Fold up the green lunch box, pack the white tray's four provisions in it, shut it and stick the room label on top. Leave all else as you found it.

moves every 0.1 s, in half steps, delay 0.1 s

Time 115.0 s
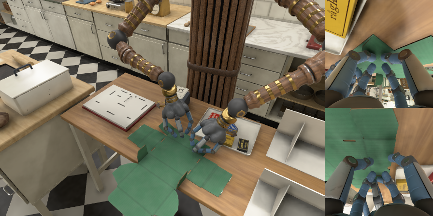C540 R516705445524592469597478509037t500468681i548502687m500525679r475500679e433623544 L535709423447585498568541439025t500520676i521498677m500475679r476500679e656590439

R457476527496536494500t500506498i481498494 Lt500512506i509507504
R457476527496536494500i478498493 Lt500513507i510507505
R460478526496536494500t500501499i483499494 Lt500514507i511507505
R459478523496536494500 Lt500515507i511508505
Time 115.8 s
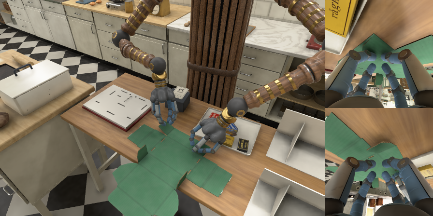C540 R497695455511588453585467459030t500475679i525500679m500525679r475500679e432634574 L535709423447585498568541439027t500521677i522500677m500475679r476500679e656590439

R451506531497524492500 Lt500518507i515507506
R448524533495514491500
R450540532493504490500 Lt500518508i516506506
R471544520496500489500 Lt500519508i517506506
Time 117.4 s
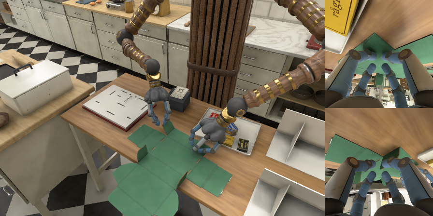C540 R492698457513583446573455449030t500475679i525500678m500525679r475500679e436639589 L534708423447585498568541439028t500523678i522501678m500475679r476500679e656590439

R540490470502500505500 Li523502508
R543506467 Li523501508
R547520464 Li524501508
R542536466i500501501
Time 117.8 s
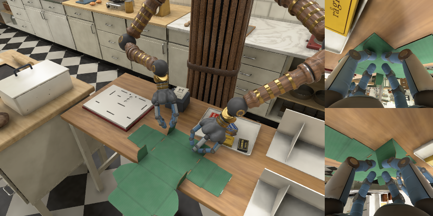C540 R501697450511585448575458448030t500475679i524500678m500525679r475500679e440642578 L534708423447585498568541439028t500523678i523501678m500475679r476500679e656590439

R536548473 Li525501508
R526550481 Lt500519507
R516544490 Li526500509
R505528494i502500501
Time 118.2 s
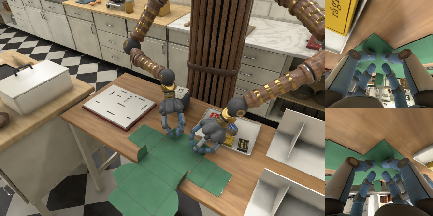C540 R509707444511585448575458448030t500475679i523500678m500525679r475500679e448647571 L534708423447585498568541439028t500523678i523501678m500475679r476500679e656590439

Li527500509
R497494503501500503500t500496502 L504504500498500499500
R491474509504500506500i504498502 L511484494497500497500i527499509
R484452515505498509500t500497502i504498502 L520462489496500494500t500513504i524500507
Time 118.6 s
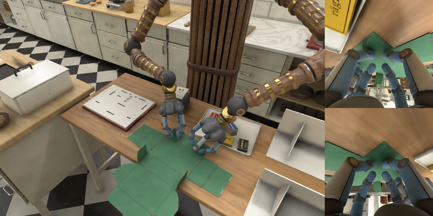C540 R508707444510585448575460448029t500476678i524501679m500525679r475500679e449647571 L535707422448585497568540439037t500532682i530499681m500475679r476500679e657589439

R480438520506496511500t500500501 L526442486494496493500t500502500i516502504
R485446519506488516500t500501500 L527440484496484494500t500488496i502501500
R489462515505480522500i499500499 L526456486503472493500t500485495i486500496
R491474511507476523500 L524470487506468492500t500488496i479500493e515494505
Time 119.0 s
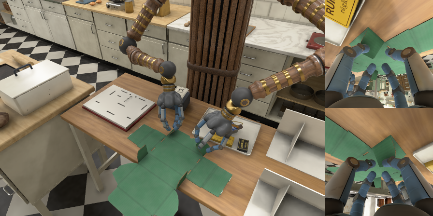C540 R504696448504588452583470452030t500475679i526499680m500525679r475500679e443642568 L541696418453588491575535444039t500534682i547501686m500475679r476500679e663583439

R489476510507476523500 L524476487506466492500i481500494
R490480513507476523500 L516482494506464492500i488500496
R495484515508474521500 L511488505506464492500
R498488514511474520500 L506492511505466494500
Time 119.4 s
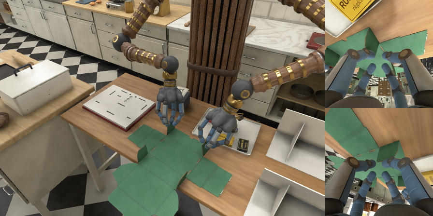C540 R502692450496590457594488468030t500475679i525499679m500525679r475500679e436634559 L545692415462591485589532468031t500525679i526500680m500475679r476500679e666584441

R499492513511474518500 L502498514504466491500
R499496513514474517500 L501498513504466491500
R499500513514474517500 L502498516506466492500
R503500512515472516500 L502498514505470494500e477516496
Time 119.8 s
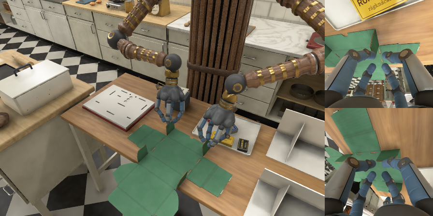C540 R502690453491593464599504487030t500475679i525499679m500525679r475500679e432625551 L547691418472594480596528494031t500525679i525500679m500475679r476500679e665589442

R505500513515474516500 L501500513502476495500
R501500512511478514500 L500500509500486496500
R500502511508482510500
R500500509506490507500
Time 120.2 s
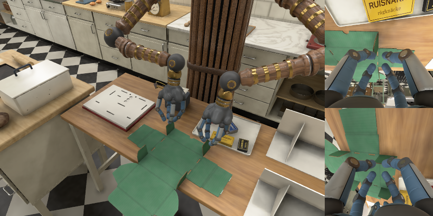C540 R502691455487595470599515505030t500475679i525499679m500525679r475500679e431618542 L547691419478595478597524509031t500525679i525500679m500475679r476500679e662592442

hold
hold
hold
hold
R502514501502500501500 L490508508499500497500
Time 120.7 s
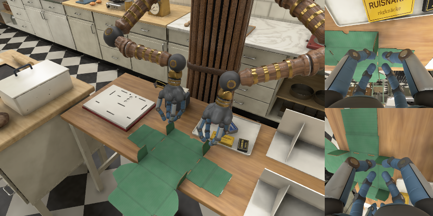C540 R502691456486595472598518510030t500475679i525499679m500525679r475500679e431617540 L547691419478595478597524509031t500525679i525500679m500475679r476500679e662592442

R503528499503502503500 L482520516497500497500
R503534499 L484530515497500497500
R502534501 L491534511
R501536503 L498536505498500499500
